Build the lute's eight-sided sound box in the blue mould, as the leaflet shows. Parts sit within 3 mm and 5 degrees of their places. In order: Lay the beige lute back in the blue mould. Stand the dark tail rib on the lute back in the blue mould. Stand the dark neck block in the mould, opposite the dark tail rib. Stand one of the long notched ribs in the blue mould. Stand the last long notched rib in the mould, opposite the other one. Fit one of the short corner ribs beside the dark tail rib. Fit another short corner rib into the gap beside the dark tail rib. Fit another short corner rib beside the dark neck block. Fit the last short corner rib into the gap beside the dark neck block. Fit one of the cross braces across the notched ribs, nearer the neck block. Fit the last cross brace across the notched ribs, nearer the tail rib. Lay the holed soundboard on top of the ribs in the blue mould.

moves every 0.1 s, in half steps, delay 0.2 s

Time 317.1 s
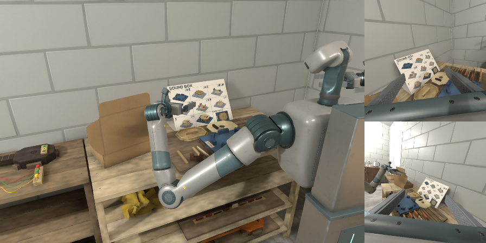C525 R674597576405510529528497596128e753673544 L498617554540517590591497459128e488680457

R502498498 L502498498
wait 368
R496504513500500498460
R492510532499500494460
R487518560496500489460
R483526583495500485500
R479532602492502481500
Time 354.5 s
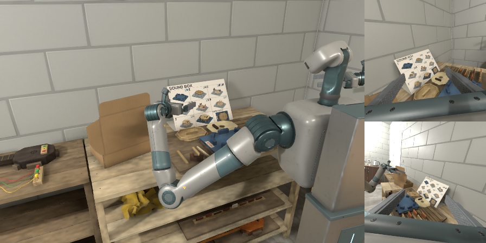C525 R673599580405512528528497596128e753672545 L498617554540517590591497459128e488680457

R475536613494502479460e491458547
R474536617494504477460e484454554
R474538619494502477460e475454560
R474536619492504477476e471452561
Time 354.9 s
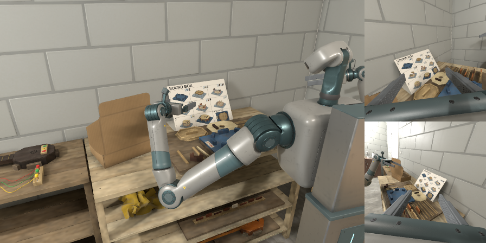C525 R668604598407524527527497596071e753666551 L498617554540517590591497459128e488680457

R474538619492502477500e463452562
R474536619494502477500e457454561
R474536619494502477500e449452563
R474536619494504477500e445448563
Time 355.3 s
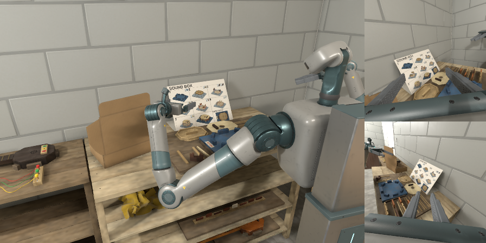C525 R663611619411538526527499596032e748658561 L498617554540517590591497459128e488680457

R474536619494504477500e441446562
R474536619494502477500e434444561
R474536619494502477500e428440561
R474536617494502477500e424432559
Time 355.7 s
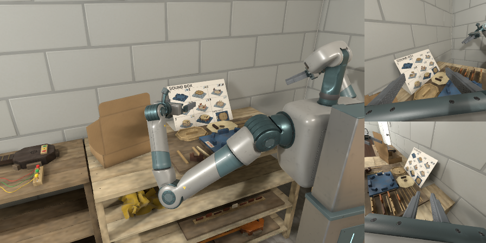C525 R659618641417551524528499596032e738649572 L498617554540517590591497459128e488680457

R475536617494504477500e417428557
R476532610494502479500
R478530600494502481500
R483524581497502484500
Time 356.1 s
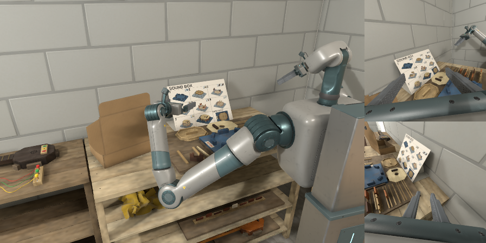C525 R654625662425563521528500596032e725637583 L498617554540517590591497459128e488680457

R489516559497504486500
R494508534
R498502513501502496500
hold
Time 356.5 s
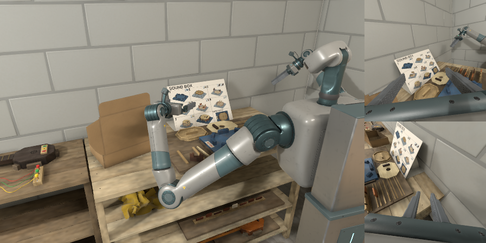C525 R651629675431570519528501596032e713625589 L498617554540517590591497459128e488680457

hold
hold
hold
hold
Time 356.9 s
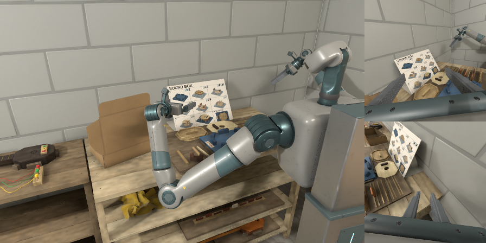C525 R650630676432571520528500596032e711623590 L498617554540517590591497459128e488680457

R502496498
R504494497
hold
hold
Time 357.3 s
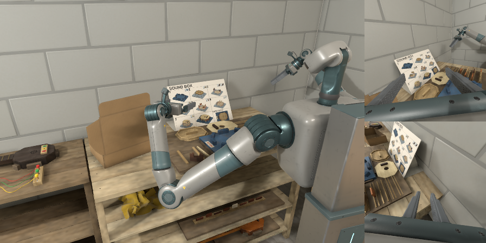C525 R650630676432571520528500596032e711623590 L498617554540517590591497459128e488680457

R502498498
hold
hold
hold
